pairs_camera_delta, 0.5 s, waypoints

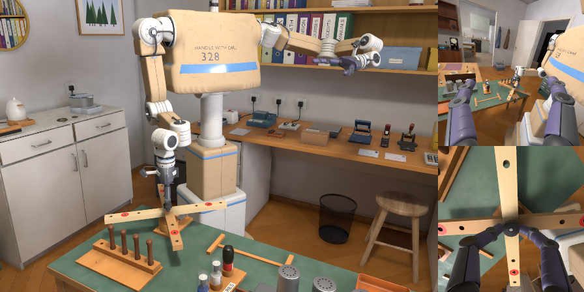R -177 202 1122, -1 95 32, -17 -32 93, 24, tips 0 -20 146, 0 20 146. L 415 -294 1205, -84 23 -50, -54 -48 69, 126, tips 0 75 146, 0 -74 147. Base. Camera 666, 1 -95 -33

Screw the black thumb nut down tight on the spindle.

R: position x=+0 y=+0 z=+0 rotation rx=-0.1 ry=+22.1 rz=+7.7 grip=-15 thumb thumb_x=+0 thumb_y=+12 thumb_z=-4 index index_x=+0 index_y=-19 index_z=-7 | L: position x=+0 y=+0 z=+0 rotation rx=+0.0 ry=+0.0 rz=-0.1 | base forward=+0 left=+0 turn_left=+0.0
